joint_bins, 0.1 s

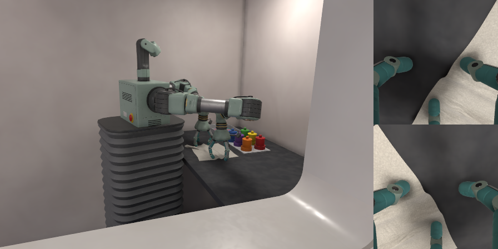R joints 89 49 -106 131 -132 101 31, 360 -236 898, -3 -10 -99, -94 -34 6, 73, tips 0 -47 147, 37 21 146, -38 23 147. L joints 93 11 -109 110 -121 93 31, 402 19 897, 1 10 -99, 77 -63 -6, 73, tips 0 44 146, 37 -21 147, -40 -26 146. Torso joints 388. Base. Camera -479 -1257 1396, 50 83 -24, 86 -52 1

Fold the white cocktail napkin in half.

128 128 128 128 128 128 128 105 128 132 127 121 125 126 134 125 126 128 128 128 128 128 128 128 124 128 128 128 128 128 128 129 129 128 128 128 128 128
